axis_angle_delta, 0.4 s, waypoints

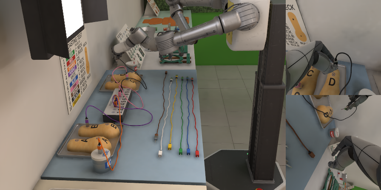R 489 -266 107, -1 -67 -74, 100 -1 0, 12, tips 15 31 134, 17 71 136, 7 47 80, -11 43 71. L 793 -142 154, 27 -49 -83, -88 -48 0, 1, tips 16 -38 134, 17 -62 136, 7 -49 68, -11 -46 60. Base. Camera 373 1857 801, 12 -90 -41, -99 -11 -5

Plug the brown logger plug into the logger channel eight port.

right position: 0.0 0.0 0.0; gripper: 1.2; thumb: 0.0 0.0 0.0; index: 0.0 -0.1 0.0; middle: 0.0 0.0 0.0; ring: 0.0 0.0 0.0
left position: 0.1 0.2 -2.0; rotation: -0.44 -0.80 0.40 0.5; gripper: 0.1; thumb: 0.7 -1.2 -0.4; index: 0.2 1.3 -0.5; middle: 0.0 0.1 0.1; ring: 0.0 0.0 0.0
base: 0.0 0.0 0.0
